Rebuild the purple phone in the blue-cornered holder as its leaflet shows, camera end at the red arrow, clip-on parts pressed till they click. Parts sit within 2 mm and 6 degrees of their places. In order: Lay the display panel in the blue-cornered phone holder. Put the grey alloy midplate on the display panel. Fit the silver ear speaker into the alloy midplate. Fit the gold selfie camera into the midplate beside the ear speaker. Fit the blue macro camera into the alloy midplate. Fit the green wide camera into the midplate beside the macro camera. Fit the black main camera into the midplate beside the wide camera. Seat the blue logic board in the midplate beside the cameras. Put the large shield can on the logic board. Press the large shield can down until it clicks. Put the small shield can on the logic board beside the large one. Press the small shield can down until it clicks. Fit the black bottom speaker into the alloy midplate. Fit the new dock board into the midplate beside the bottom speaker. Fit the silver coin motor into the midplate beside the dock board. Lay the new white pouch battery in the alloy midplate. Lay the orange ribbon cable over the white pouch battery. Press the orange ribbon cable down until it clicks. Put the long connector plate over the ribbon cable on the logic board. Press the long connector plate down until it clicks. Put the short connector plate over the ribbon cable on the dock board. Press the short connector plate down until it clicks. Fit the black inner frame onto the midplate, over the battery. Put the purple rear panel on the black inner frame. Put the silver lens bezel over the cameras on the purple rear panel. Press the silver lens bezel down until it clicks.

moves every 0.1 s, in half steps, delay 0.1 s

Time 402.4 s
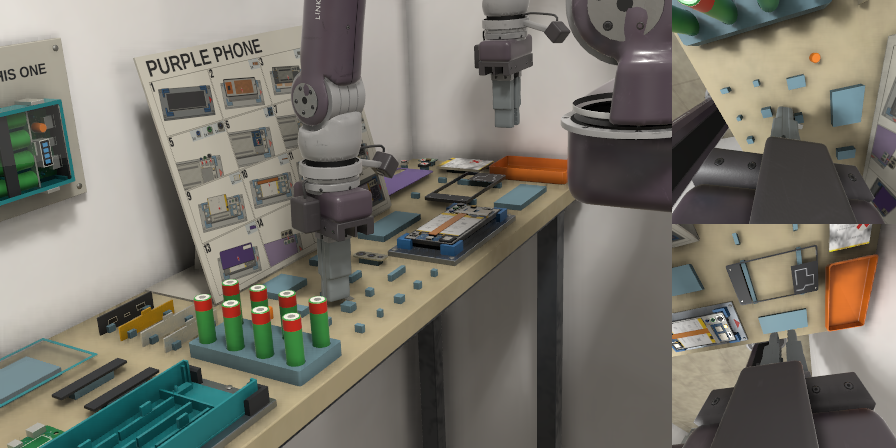C519 R560573570500600500555500583012e587457543 L492601475497600497446500584000e512476466

L502506499
L500504498
hold
L502504499
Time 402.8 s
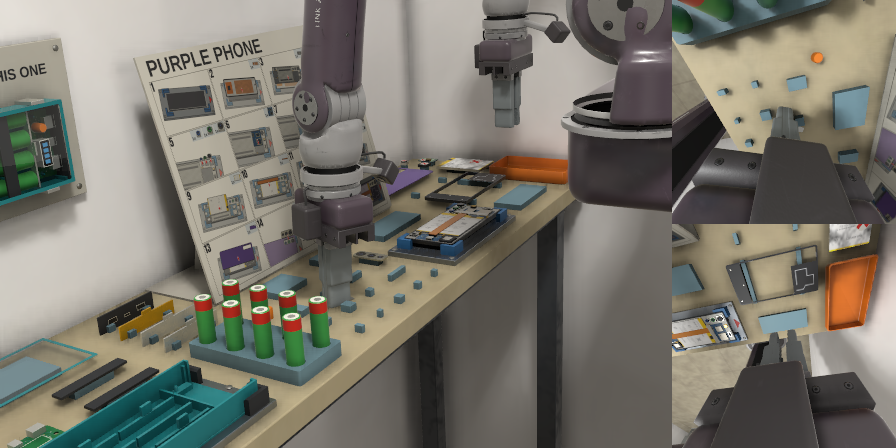C519 R561573570500600500555500583012e586457543 L492603474497600497446500584000e511478466

L504504501500498500500
L508504502500494500500
L510504502500490500500
L512504503500486500500
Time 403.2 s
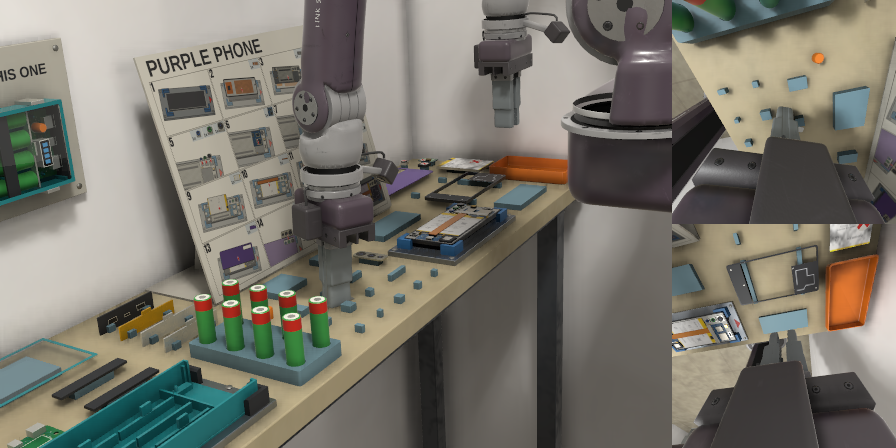C519 R560573570500600500555500583012e586457543 L492603474497600497444500583000e512478466

L514504503500484500500
L514504503502486499500
L508504500500488500500
L506504500500492500500
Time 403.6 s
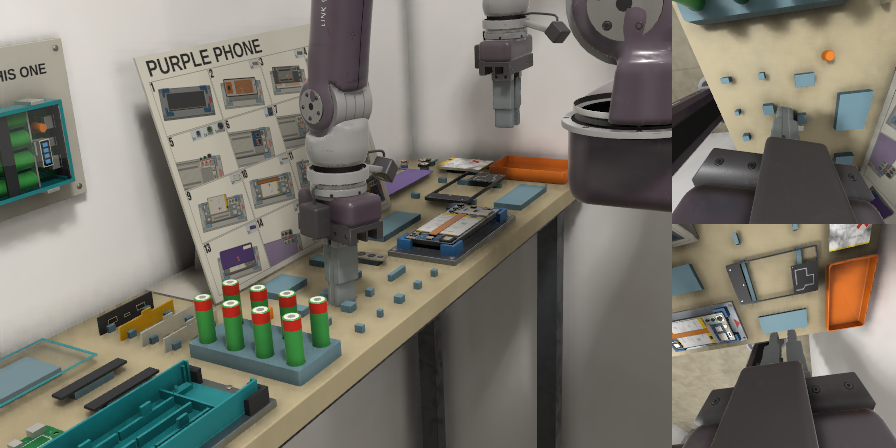C519 R561573570500600500555500583012e586457543 L494603475497600497436500577000e513478466

hold
L502502499
L501500496
hold
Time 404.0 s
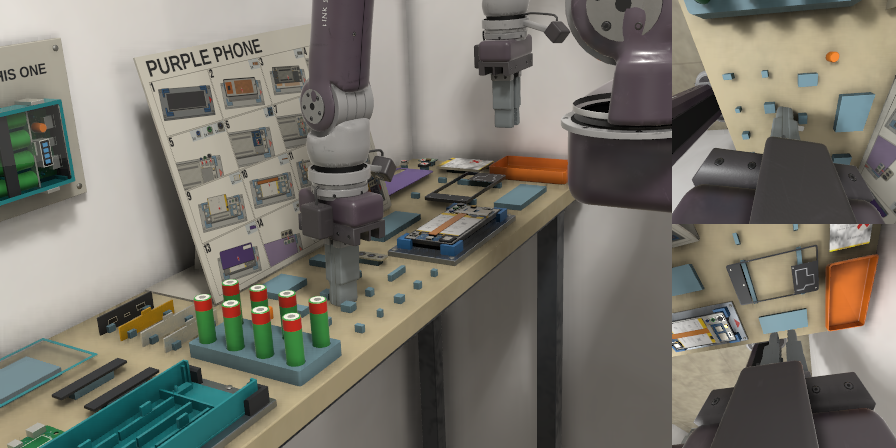C519 R560573570500600500555500583012e586457543 L494603475497600497433500575000e513478467

L500496498
L500488498
L500480498
L501482502
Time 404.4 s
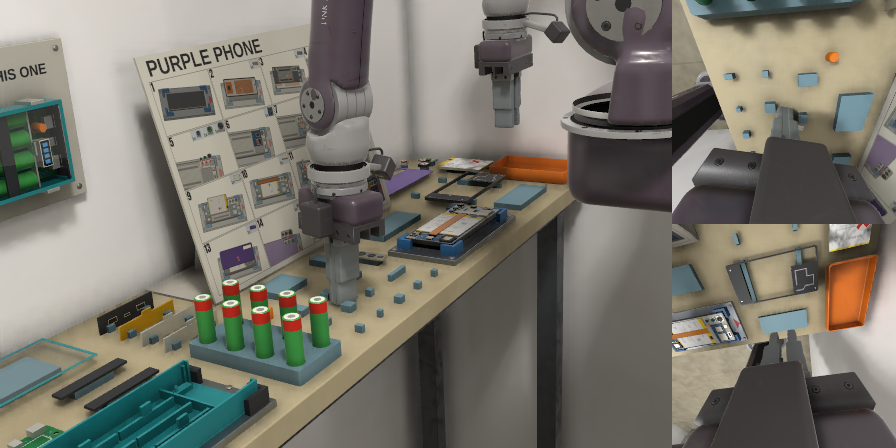C519 R560573570500600500555500583012e587457543 L494602475497600497433500575000e513477466

L499486512502500500500
L492492541506500500500
L487498567509500498500
L489500559506500500500
